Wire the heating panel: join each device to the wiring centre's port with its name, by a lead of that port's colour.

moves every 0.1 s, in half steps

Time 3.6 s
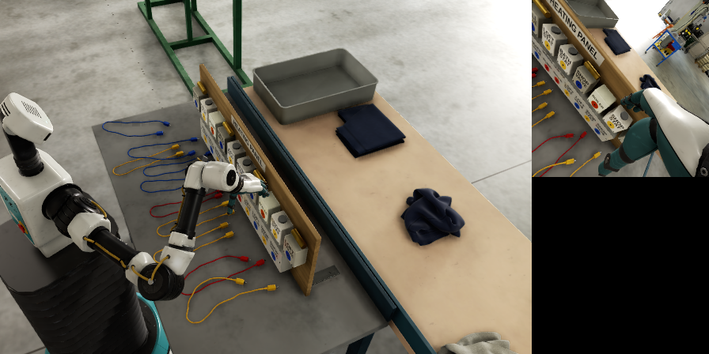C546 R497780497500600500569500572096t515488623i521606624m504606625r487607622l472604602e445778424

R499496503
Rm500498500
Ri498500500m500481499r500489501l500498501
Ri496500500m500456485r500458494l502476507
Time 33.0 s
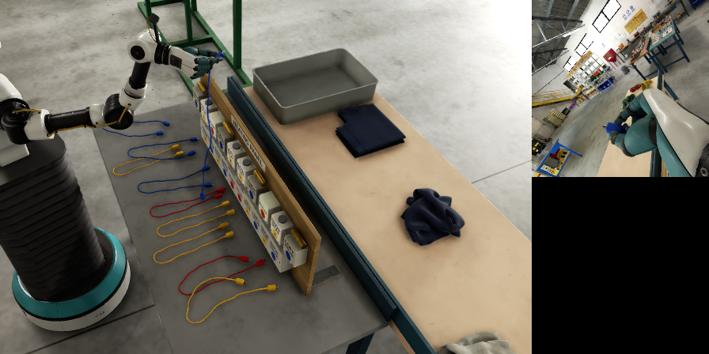C546 R473702570589517543544500410003t517533624i517558626m507545562r490543556l478542551e386766583

hold
hold
hold
hold
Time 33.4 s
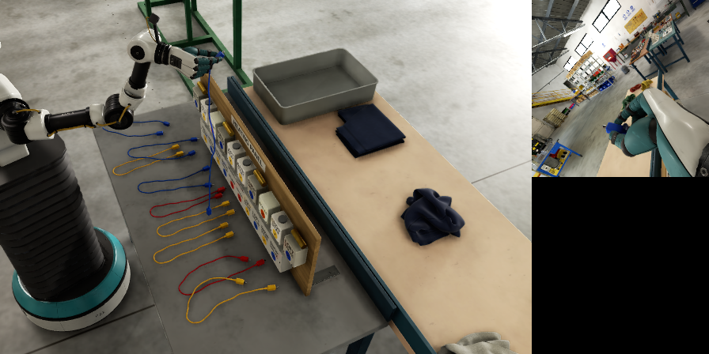C546 R473702570589517543544500410003t517533624i517558626m507545562r490543556l478542551e386767583

hold
hold
hold
hold
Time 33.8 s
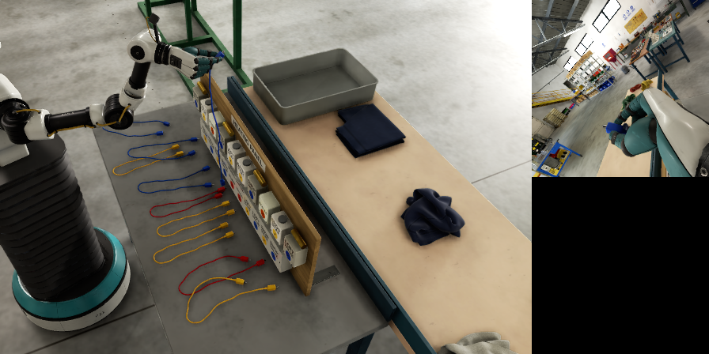C546 R473702570589517543544500410003t517533624i517558626m507545562r490543556l478542551e386767583

B499498500
B498493500
Rt500521493i503477490 B497486500
B496480500
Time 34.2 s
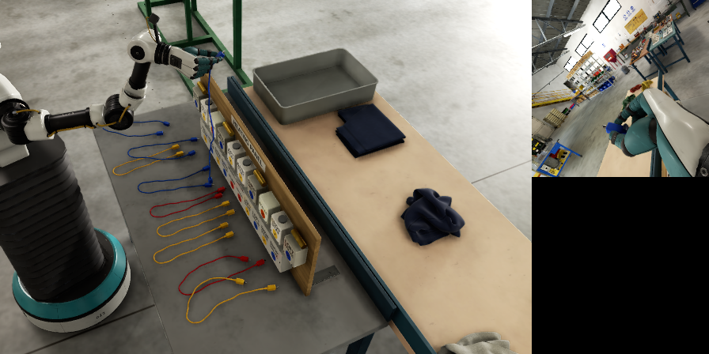C546 R474702569589517543544500410003t517533624i517558626m507545562r490543556l478542551e387767581

B495475499
B493470499
R494494501 B492466499
B491462500
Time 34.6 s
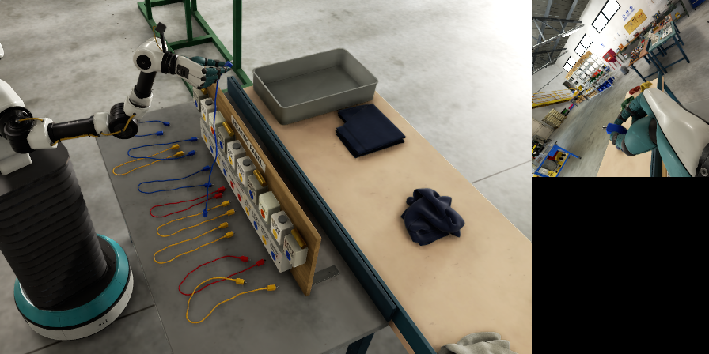C546 R481702557589517543543500410003t515533624i517557626m507545562r490543556l478542551e393767570

Rt503522492i503478490 B491459500
B490456500
B490454499
B490453499
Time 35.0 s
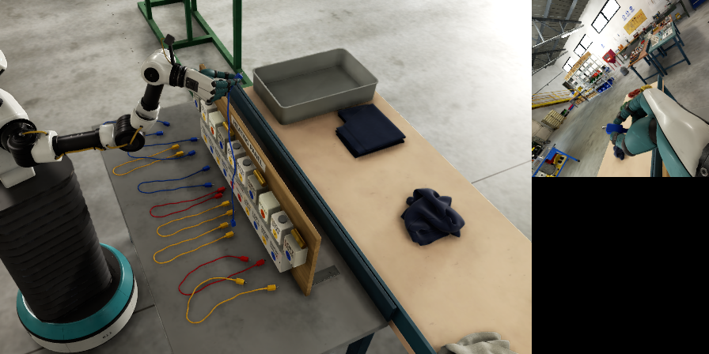C546 R489702540589517543543500410003t515533624i519557626m507545562r490543556l478542551e402766554

B490453499
B489453499
Rt504522492 B490454499
B490456500
